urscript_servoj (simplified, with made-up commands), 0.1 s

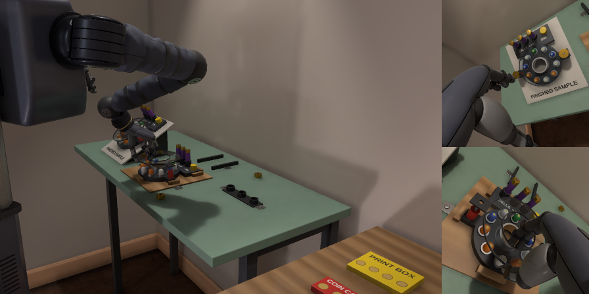R joints 78 5 -118 102 43 -93 137, 445 3 77, 3 -2 -100, 89 -45 3, 29, tips 16 25 124, 24 69 125, 7 68 126, -10 43 56, -22 42 51. L joints 40 81 -39 129 63 -65 38, 461 315 273, 1 0 -100, -99 17 -1, 96, tips 15 12 123, 21 -106 124, 4 -106 125, -13 -107 122, -28 -104 102. Torso joints 781. Base. Camera -576 -920 526, 82 49 -29, 52 -86 1
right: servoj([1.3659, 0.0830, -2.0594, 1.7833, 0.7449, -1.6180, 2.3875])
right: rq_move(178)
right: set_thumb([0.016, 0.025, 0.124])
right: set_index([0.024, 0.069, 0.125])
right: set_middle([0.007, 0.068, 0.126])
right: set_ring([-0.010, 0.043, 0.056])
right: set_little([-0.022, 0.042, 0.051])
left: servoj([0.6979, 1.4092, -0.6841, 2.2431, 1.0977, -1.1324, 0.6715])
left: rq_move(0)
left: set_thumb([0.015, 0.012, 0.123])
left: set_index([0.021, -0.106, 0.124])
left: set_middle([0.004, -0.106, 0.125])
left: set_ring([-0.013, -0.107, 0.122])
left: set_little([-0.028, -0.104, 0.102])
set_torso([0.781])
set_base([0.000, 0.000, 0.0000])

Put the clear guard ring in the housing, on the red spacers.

right: servoj([1.3236, 0.0875, -2.0488, 1.7606, 0.7061, -1.6224, 2.3717])
right: rq_move(219)
right: set_thumb([0.017, 0.037, 0.121])
right: set_index([0.023, 0.064, 0.124])
right: set_middle([0.006, 0.061, 0.123])
right: set_little([-0.021, 0.042, 0.051])
left: servoj([0.6985, 1.4092, -0.6837, 2.2427, 1.0988, -1.1329, 0.6708])
set_base([0.000, 0.000, 0.0002])
